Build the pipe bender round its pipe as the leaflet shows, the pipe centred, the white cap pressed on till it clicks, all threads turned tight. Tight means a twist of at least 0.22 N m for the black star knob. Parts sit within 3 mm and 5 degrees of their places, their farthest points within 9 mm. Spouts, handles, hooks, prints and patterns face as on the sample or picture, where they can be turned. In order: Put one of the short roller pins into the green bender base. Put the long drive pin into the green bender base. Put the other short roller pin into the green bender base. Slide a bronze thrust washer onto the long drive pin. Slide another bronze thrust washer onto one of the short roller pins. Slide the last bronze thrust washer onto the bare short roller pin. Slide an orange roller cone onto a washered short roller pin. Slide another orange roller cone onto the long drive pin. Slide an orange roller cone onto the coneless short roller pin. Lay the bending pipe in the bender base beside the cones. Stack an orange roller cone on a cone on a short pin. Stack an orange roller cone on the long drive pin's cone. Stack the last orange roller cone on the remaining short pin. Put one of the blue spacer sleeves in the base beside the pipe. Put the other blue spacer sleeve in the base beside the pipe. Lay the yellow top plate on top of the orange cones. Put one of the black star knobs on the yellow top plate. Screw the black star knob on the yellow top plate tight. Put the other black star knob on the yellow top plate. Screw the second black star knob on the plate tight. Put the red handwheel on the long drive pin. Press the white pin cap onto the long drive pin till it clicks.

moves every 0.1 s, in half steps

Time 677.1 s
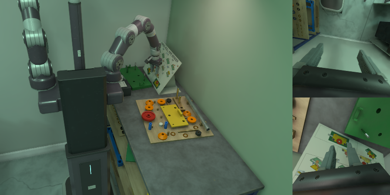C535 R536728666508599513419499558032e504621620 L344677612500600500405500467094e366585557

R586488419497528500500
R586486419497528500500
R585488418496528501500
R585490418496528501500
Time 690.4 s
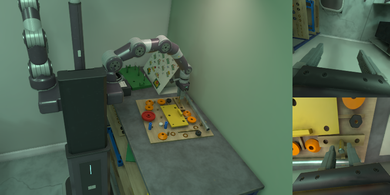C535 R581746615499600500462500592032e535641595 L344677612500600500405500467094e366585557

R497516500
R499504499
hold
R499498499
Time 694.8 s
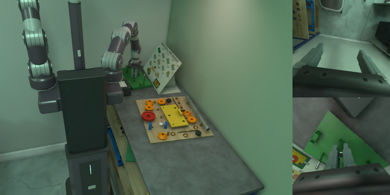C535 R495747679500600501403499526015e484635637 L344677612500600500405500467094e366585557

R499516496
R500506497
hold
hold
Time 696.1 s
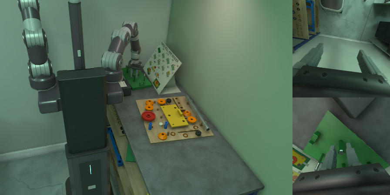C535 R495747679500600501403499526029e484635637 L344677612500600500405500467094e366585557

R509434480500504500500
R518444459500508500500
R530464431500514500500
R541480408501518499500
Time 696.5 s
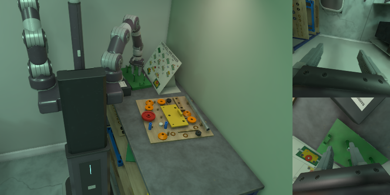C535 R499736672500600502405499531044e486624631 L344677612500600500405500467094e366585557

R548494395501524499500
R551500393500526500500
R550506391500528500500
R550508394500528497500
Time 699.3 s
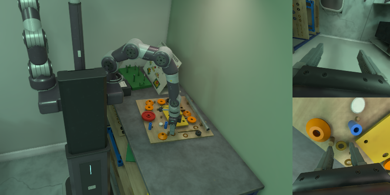C535 R563757538509600497529500596044e532636546 L344677612500600501406500467094e366585557

hold
hold
hold
hold
R499498501
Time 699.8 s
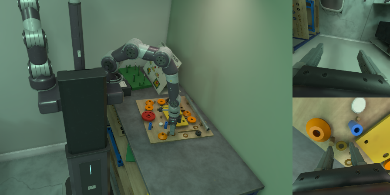C535 R563757538509600497528500596044e532637546 L344677612500600500405500467094e366585557

hold
hold
R499498501
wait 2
R503512497
R507524496
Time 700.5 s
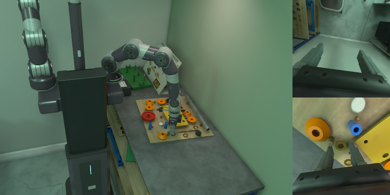C535 R564758538509600497528500596044e533638546 L344677612500600500405500467094e366585557

R506520497
R501506499
hold
hold
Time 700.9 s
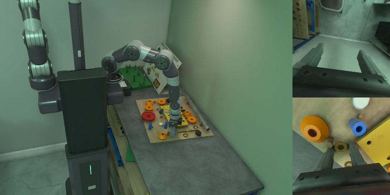C535 R565761537509600497528500596044e534641546 L344677612500600500405500467094e366585557

hold
hold
hold
R499502501
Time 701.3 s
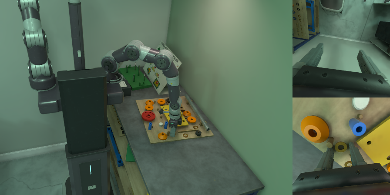C535 R565761537509600497528500596044e534641546 L344677612500600500405500467094e366585557

R499504501
R499504499
R499504499
R497504500
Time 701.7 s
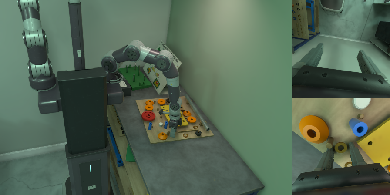C535 R565762537509600497528500596044e534642546 L344677612500600500405500467094e366585557

R497498500
hold
hold
hold
hold
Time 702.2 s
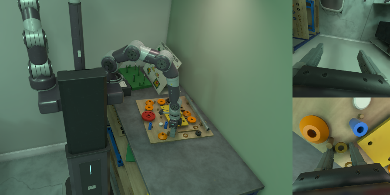C535 R565762537509600497528500596044e534642546 L344677612500600500405500467094e366585557

hold
hold
R499498501500500500460
R499498501500500500460
R497498500500500500467
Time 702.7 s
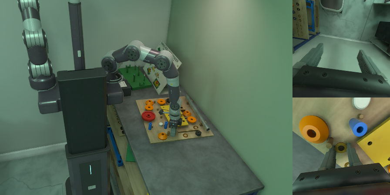C535 R565762537509600497528500596032e534642546 L344677612500600500405500467094e366585557

R497498500
hold
hold
R497492500
R497468500
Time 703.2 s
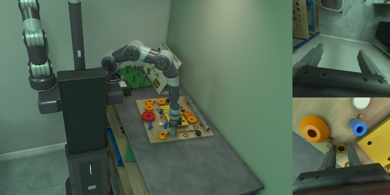C535 R565761537509600497528500596032e534641546 L344677612500600500405500467094e366585557

R497442503500498497500
R493428516500496497500
R486432534500492500500
R479446564499484501500
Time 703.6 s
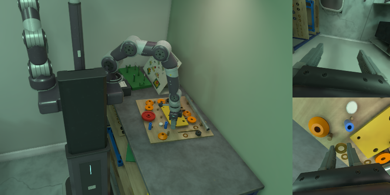C535 R563748542511599497524500597032e530629549 L344677612500600501406500467094e366585557

R470460589500476503500
R465472606501470501500
R463478610501468501500
R462480612500466500500
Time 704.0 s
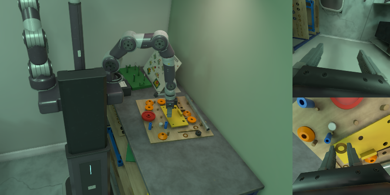C535 R556742563510599499504501600032e527621562 L344677612500600500405500467094e366585557

R462482612500464500500
R460484613501462501500
R459486612503462500500
R459488612503462500500
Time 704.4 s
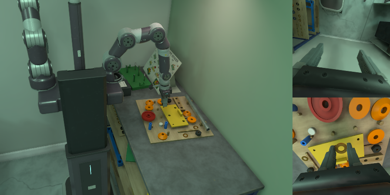C535 R549739586511599502477501597032e523617578 L344677612500600500405500467094e366585557

R457488613501462501500
R459486615501460501500
R456486615500460500500
R456486612500460500500
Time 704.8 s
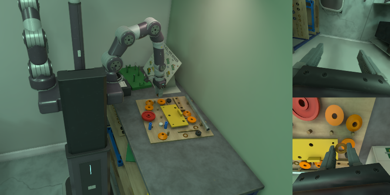C535 R541737606510599504454501589032e516615593 L344677612500600500405500467094e366585557

R457486613501462501500
R456488612501464501500
R457488610501464501500
R457486610503466500500
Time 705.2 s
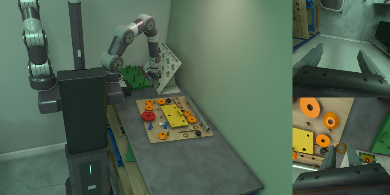C535 R532734632508600506431501572032e508614607 L344677612500600500405500467094e366585557

R456486609501468501500
R456486609501470501500
R456486609501470501500
R457486610503472500500
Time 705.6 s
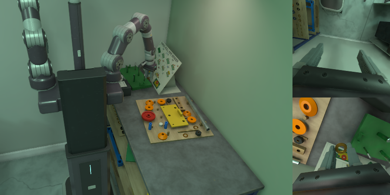C535 R524732651506600507418501558032e500616617 L344677612500600500405500467094e366585557

R457486610503474500500
R457486610501476501500
R457486607501478501500
R457488607501480501500
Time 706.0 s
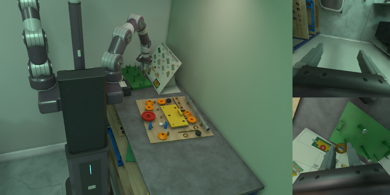C535 R515729674505600508410501543032e493621627 L344677612500600500405500467094e366585557

R457492607503482500500
R459498609503482500500
R460502605503484500500
R466510585503488500500
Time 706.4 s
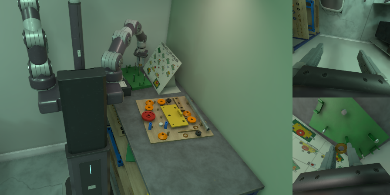C535 R507729696504600509405501531032e488633637 L344677612500600500405500467094e366585557

R476516561503490500500
R487512530
R496504507
R499498499
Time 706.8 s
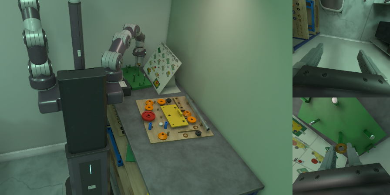C535 R503731705503599510404500527032e486641641 L344677612500600500405500467094e366585557

hold
hold
R501506496
R501512493
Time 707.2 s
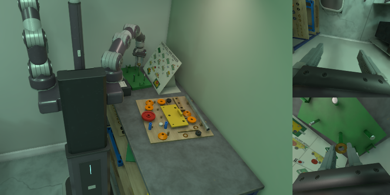C535 R504732705503599510404500527032e486641641 L344677612500600500405500467094e366585557

R501514493
R501514496
R500526497
R497542497
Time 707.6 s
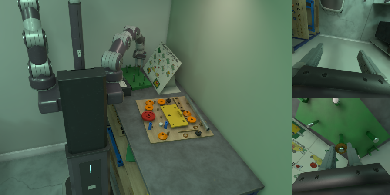C535 R504737704503599510404500527032e486644641 L344677612500600500405500467094e366585557

R497554497
R499558496500500500500
R499558496
R499556496
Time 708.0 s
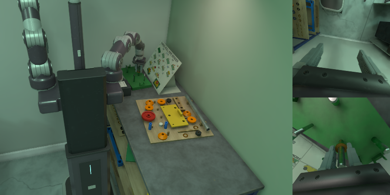C535 R504748704503600509404500527032e487654643 L344677612500600500405500467094e366585557

R497540497
R499522499
R499506499
hold
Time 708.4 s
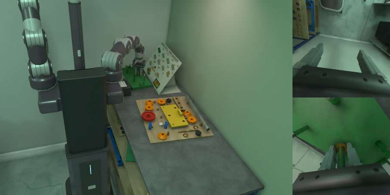C535 R504755704503600509404500527032e487660643 L344677612500600500405500467094e366585557

R499498496
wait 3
R499496496
hold
R499496496
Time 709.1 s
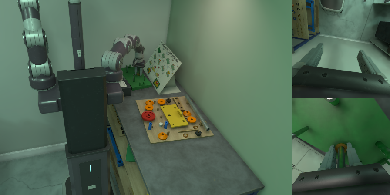C535 R504755704503600509404500527032e487660643 L344677612500600500405500467094e366585557

hold
hold
R500496497500500500510
R500496497500500500509
hold
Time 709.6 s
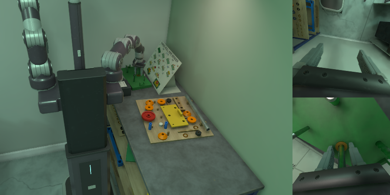C535 R504754704503600509404500527042e487659643 L344677612500600500405500467094e366585557

hold
R497480497
R499452499
R499418499
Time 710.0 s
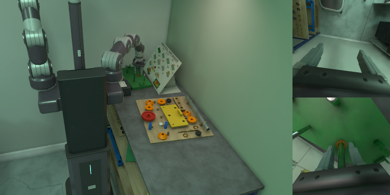C535 R504752704503600509404500527041e487656643 L344677612500600500405500467094e366585557

R500396497
R506398486499504501503
R514422466499510501500
R527452439499518501500
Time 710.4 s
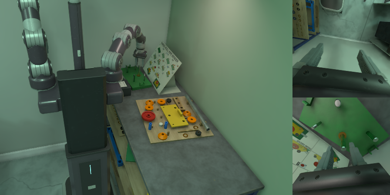C535 R505732701503599510405500530044e487639639 L344677612500600500405500467094e366585557

R540478412499526501500
R550494397497532503500
R551504390497534503500
R551508390497536503500
